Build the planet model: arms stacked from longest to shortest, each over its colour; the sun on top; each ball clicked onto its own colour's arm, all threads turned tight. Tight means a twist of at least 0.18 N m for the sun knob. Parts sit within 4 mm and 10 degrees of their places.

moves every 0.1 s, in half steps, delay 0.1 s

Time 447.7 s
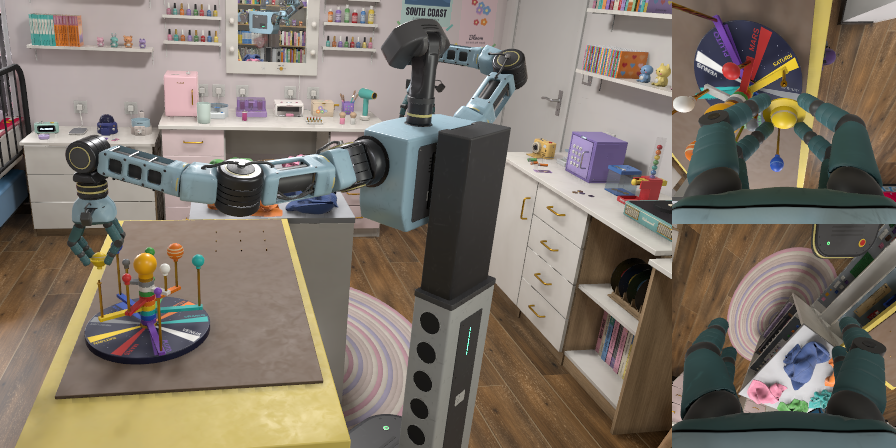C521 R568600760500600500433500426112t519434631i519566631m481566631r481434631e625552711 L379638550500600500401500484026t519521631i519479630m481480631r481520631e454595544

L511484563
L514498582
L515504593502500500500
L516508597t500495498i500507498m500512496r500488496
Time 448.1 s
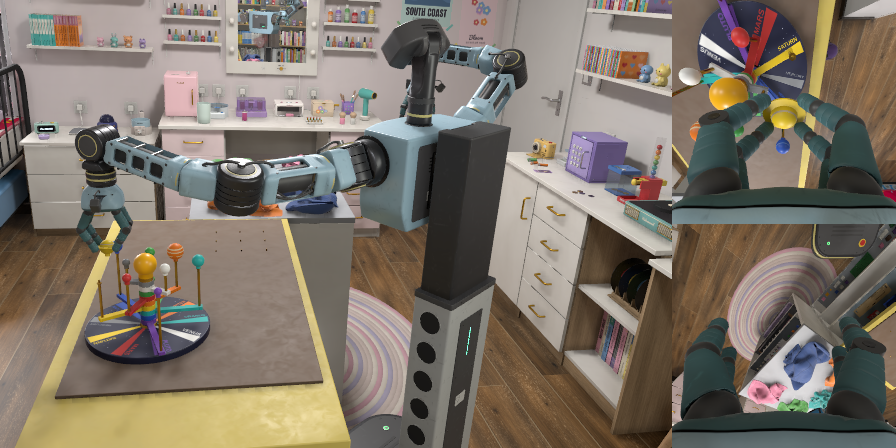C521 R568600760500600500433500426112t519434631i519566631m481566631r481434631e625552711 L381636562500600500401500484026t519521631i519479630m481480631r481520631e453596544

L518508600i500508498m500513496r500487496
L518508600t499494498i500510497m500514495r500486495
L516508599t499496499i500508498m500512496r500488496
L516514597i500506499m500511497r500489497
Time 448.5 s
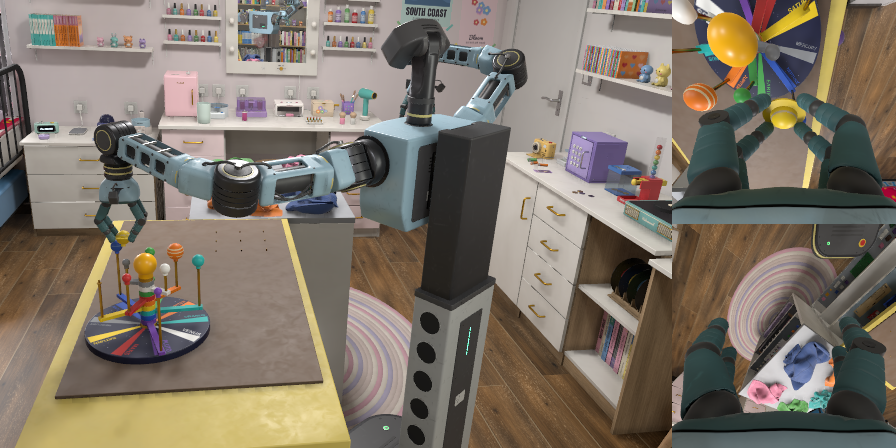C521 R568600760500600500433500426112t519434631i519566631m481566631r481434631e625552711 L384638579500600500401500484025t519520630i519479630m481480631r481520631e451598547

L517520595t500497500r500490497
L515536586m500510497
L513552578
L511568569
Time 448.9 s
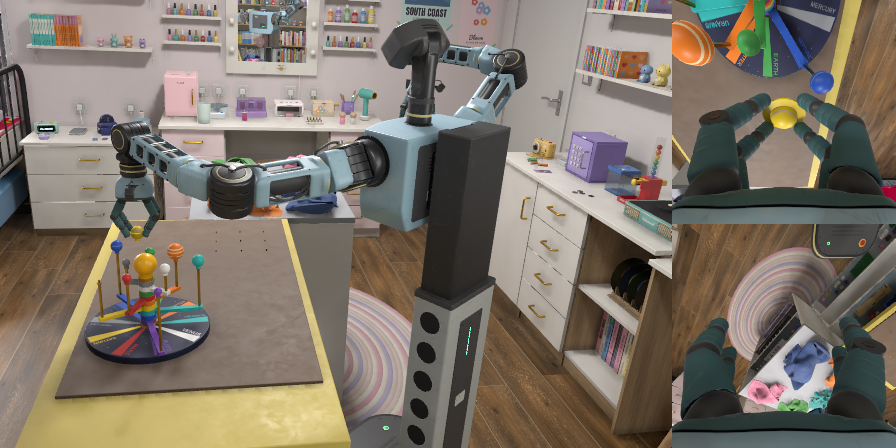C521 R568600760500600500433500426112t519434631i519566631m481566631r481434631e625552711 L387643594500600500401500484026t519521631i519479631m481480632r481520632e448601552

L511576563e494516515
L509580560t499495499i500508498m500512496r500488496
L510578558t499494498i500509497m500514495r500487495
L510578558i500510497r500486495
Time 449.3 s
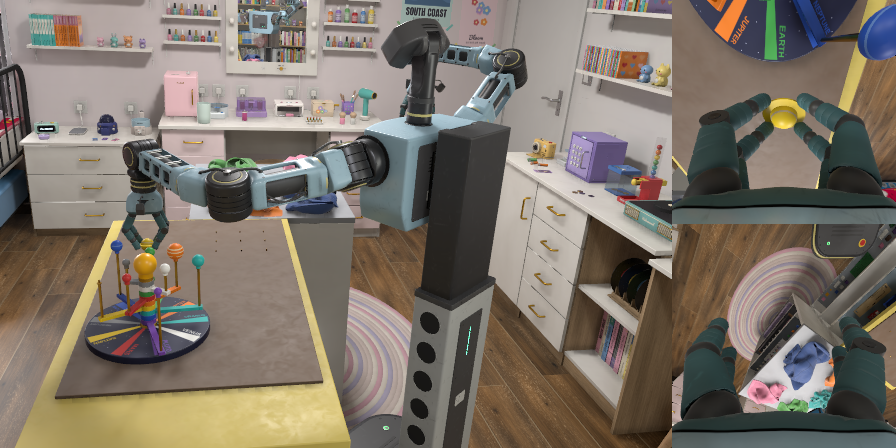C521 R568600760500600500433500426112t519434631i519566631m481566631r481434631e625551711 L389657605500600500401500484026t519520631i519479630m481480632r481520632e447605557

L510580558
L510580558
L510578556
L508564548
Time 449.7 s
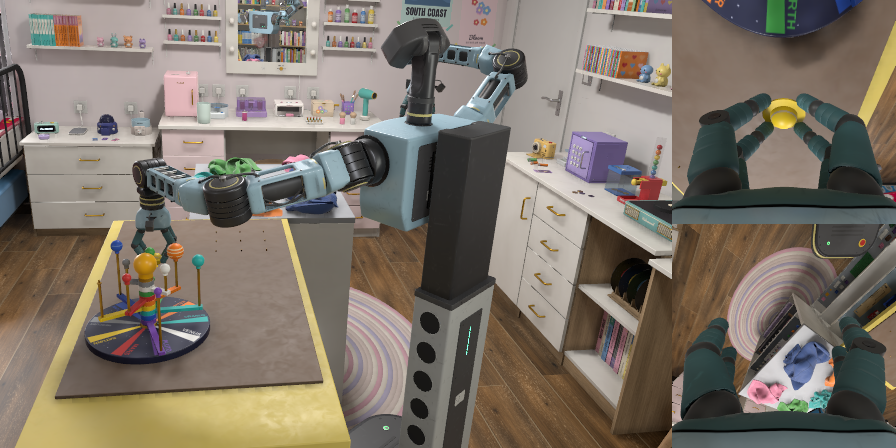C521 R568600760500600500433500426112t519434631i519566631m481566631r481434631e625551711 L390671614500600501401500484025t519520630i519479630m481480632r481520632e445610563

L507550539
L504530524
L502516515t500497500i500506499m500511497r500490497
L500508506
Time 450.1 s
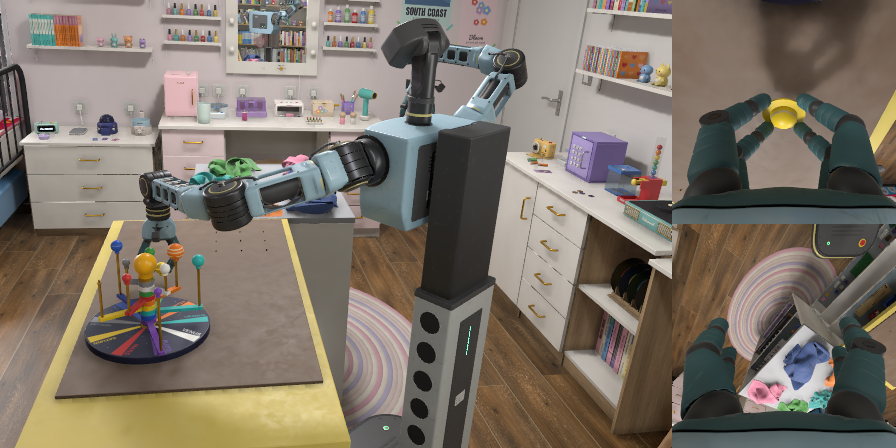C521 R568600760500600500433500426112t519434631i519566631m481566631r481434631e625551711 L391677619500600501401500484025t519520630i519479630m481480632r481520632e445613566

Lt500497499
hold
hold
hold
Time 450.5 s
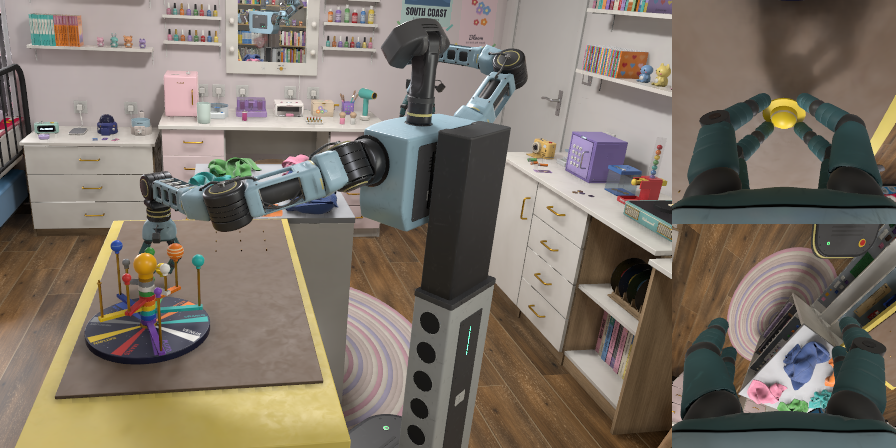C521 R568600760500600500433500426112t519434631i519566631m481566631r481434631e625551711 L391678619500600501401500484026t519521630i519479631m481480632r481520632e445614567

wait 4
L500506500508500500500
L499512498518500501500
L499516496526500503500
L499518496526500503500
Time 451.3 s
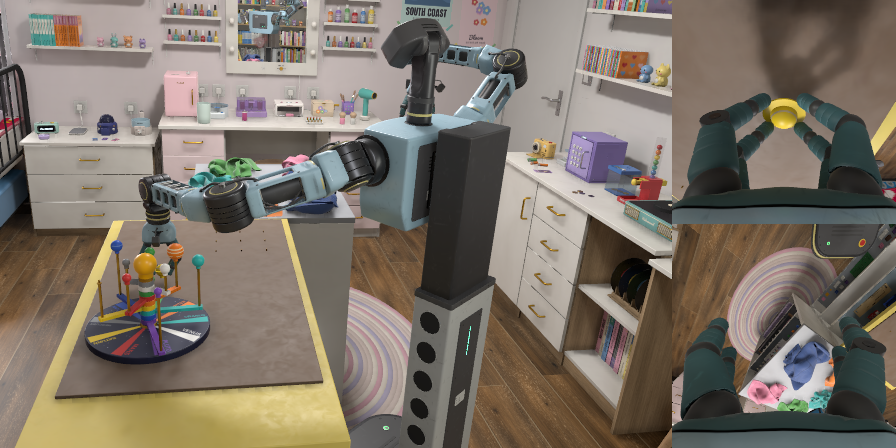C521 R568600760500600500433500426112t519434631i519566631m481566631r481434631e625551711 L391679619499600509401501484026t519521630i519479631m481480632r481520632e446613563

L500518498518500501500
L500516502m500511496
L499512504t499499500i500503499m500506498r500494498
Lt499504501i500498500m500498499r500502499
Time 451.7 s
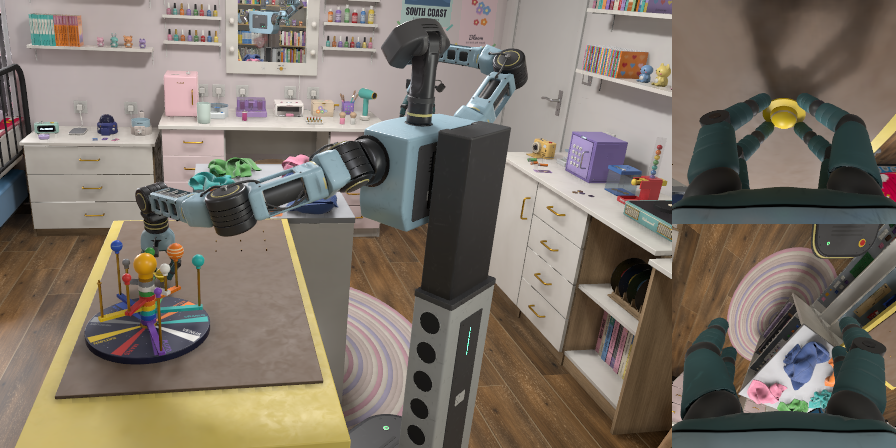C521 R568600760500600500433500426112t519434631i519566631m481566631r481434631e625551711 L391682619499598518401502484026t519521630i519479631m481480632r481520632e447614560

Lt499507500i500494500m500492499r500508499
Lt500507500i500494500m500491499r500509499
Lm500493500r500507500
Lt500501500m500497500r500503500
